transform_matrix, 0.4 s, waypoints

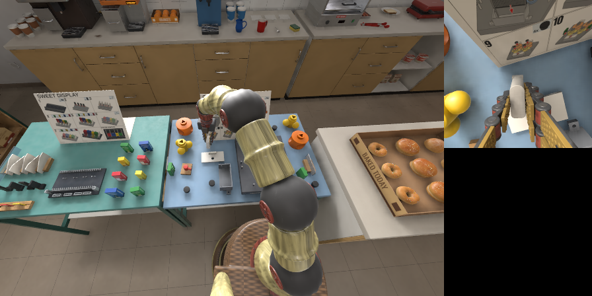R 636 316 85, 1 1 -100, -12 -99 -1, 21. Base. Camera 50 202 933, 53 3 -85, 6 -100 0
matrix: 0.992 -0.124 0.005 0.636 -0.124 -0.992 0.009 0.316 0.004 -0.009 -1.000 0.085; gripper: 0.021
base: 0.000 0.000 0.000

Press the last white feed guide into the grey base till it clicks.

matrix: 0.831 -0.556 0.007 0.656 -0.556 -0.831 0.007 0.182 0.002 -0.010 -1.000 0.167; gripper: 0.012
